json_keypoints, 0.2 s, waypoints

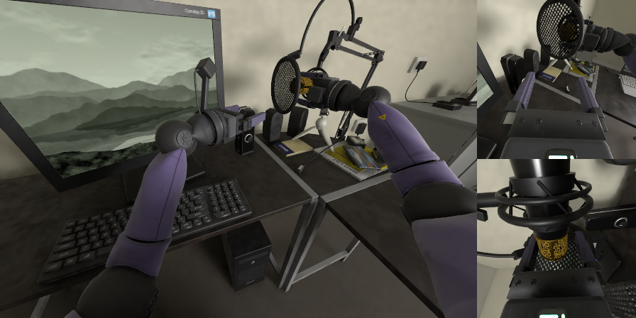R 585 -355 273, 96 27 0, 0 0 -100, 58. L 515 -165 243, 49 -87 0, -87 -49 0, 68. Camera 173 -31 367, 78 -26 -57, -32 -95 0
{"right": {"points": [469.7, -387.1, 272.9, 585.1, -354.8, 312.3, 585.3, -354.8, 234.2]}, "left": {"points": [456.3, -60.3, 243.9, 476.7, -186.5, 243.3, 553.4, -143.4, 243.6]}}

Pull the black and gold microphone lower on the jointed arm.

{"right": {"points": [468.6, -386.8, 272.2, 584.4, -355.1, 291.2, 584.5, -355.8, 253.1]}, "left": {"points": [456.4, -60.4, 243.7, 476.8, -186.6, 243.1, 553.5, -143.5, 243.4]}}
